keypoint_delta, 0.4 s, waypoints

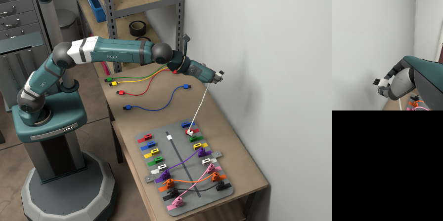R 186 988 1007, 62 64 46, 60 -1 -80, 11, tips 15 28 124, 15 63 125, 6 45 63. Base. Camera 1434, 0 76 65, 100 0 0

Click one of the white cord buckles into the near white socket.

R430482553498501501486501521t502526491i504475490m500500500 B500500500
